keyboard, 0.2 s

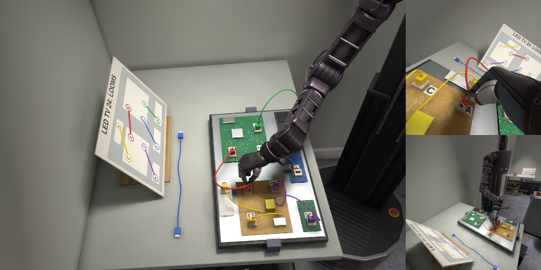R 77 937 561, -11 97 -20, -99 -10 4, 0, tips 13 34 105, 14 43 105, 6 38 53, -8 36 47, -18 35 43. Base. Camera 1040, -5 78 63, 100 6 0

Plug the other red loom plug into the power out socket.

> index 0 1 1 middle -1 0 4
